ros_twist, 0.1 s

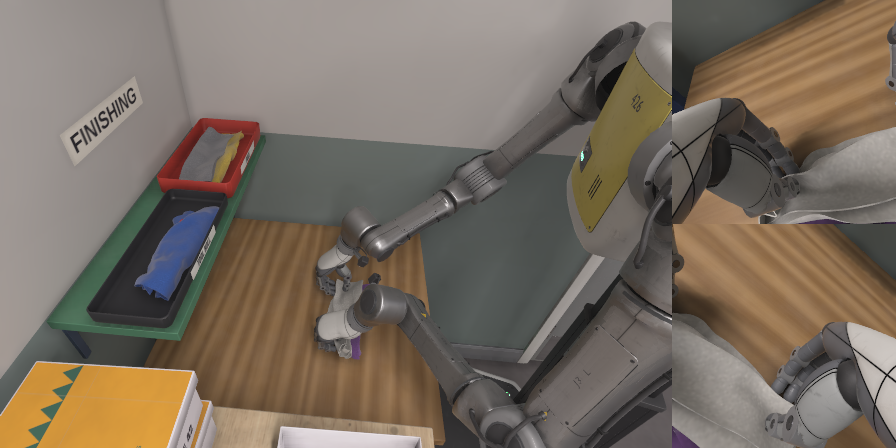R 553 -21 25, -28 -7 -96, 91 31 -29, 20, tips 16 33 134, 25 69 135, 7 69 135, -11 70 132. L 508 134 31, -3 -20 -98, -93 -35 11, 0, tips 18 -44 133, 24 -60 135, 6 -60 135, -11 -56 132. Base. Camera 363 647 885, 22 -71 -66, -94 -33 4

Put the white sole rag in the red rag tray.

right_twist: {linear: {x: -0.002, y: -0.003, z: -0.013}, angular: {x: 0.10, y: -0.37, z: 0.00}}
right_gripper: {position: 0.020}
right_thumb: {thumb_x: 0.000, thumb_y: 0.000, thumb_z: 0.000}
right_index: {index_x: 0.000, index_y: -0.011, index_z: 0.000}
right_middle: {middle_x: 0.000, middle_y: 0.000, middle_z: 0.000}
right_ring: {ring_x: 0.000, ring_y: 0.000, ring_z: 0.000}
left_twist: {linear: {x: 0.000, y: 0.000, z: 0.000}, angular: {x: 0.00, y: 0.00, z: 0.00}}
left_gripper: {position: 0.000}
left_thumb: {thumb_x: 0.000, thumb_y: 0.000, thumb_z: 0.000}
left_index: {index_x: 0.000, index_y: 0.000, index_z: 0.000}
left_middle: {middle_x: 0.000, middle_y: 0.000, middle_z: 0.000}
left_ring: {ring_x: 0.000, ring_y: 0.000, ring_z: 0.000}
cmd_vel: {linear: {x: 0.000, y: 0.000}, angular: {z: 0.00}}
